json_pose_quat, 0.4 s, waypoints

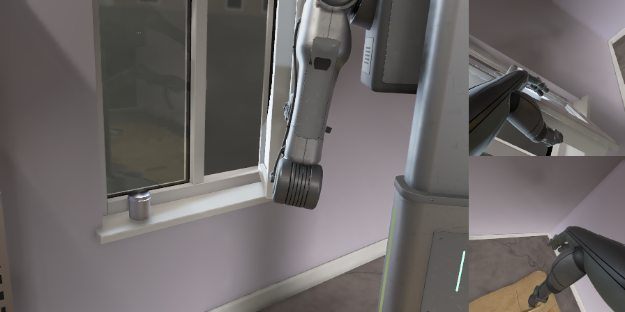R 688 -491 515, -1 0 -100, 100 0 -1, 114, tips 18 -13 147, 25 124 148, 5 125 149, -15 125 145, -33 123 122. L 494 333 308, 54 28 -79, -84 27 -47, 96, tips 18 1 148, 28 -113 149, 8 -112 149, -12 -48 79, -26 -47 71. Camera -957 330 635, 95 14 -28, 15 -99 4
{"right": {"position": [0.688, -0.491, 0.515], "rotation": [0.001, -0.706, -0.708, 0.003], "gripper": 0.114, "thumb": [0.018, -0.013, 0.147], "index": [0.025, 0.124, 0.148], "middle": [0.005, 0.125, 0.149], "ring": [-0.015, 0.125, 0.145], "little": [-0.033, 0.123, 0.122]}, "left": {"position": [0.494, 0.333, 0.308], "rotation": [0.313, -0.600, 0.733, -0.067], "gripper": 0.096, "thumb": [0.018, 0.001, 0.148], "index": [0.028, -0.113, 0.149], "middle": [0.008, -0.112, 0.149], "ring": [-0.012, -0.048, 0.079], "little": [-0.026, -0.047, 0.071]}}

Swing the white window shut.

{"right": {"position": [0.687, -0.492, 0.515], "rotation": [0.001, -0.706, -0.708, 0.002]}, "left": {"position": [0.489, 0.425, 0.317], "rotation": [0.351, -0.670, 0.653, -0.035], "middle": [0.008, -0.113, 0.149], "little": [-0.025, -0.047, 0.071]}}
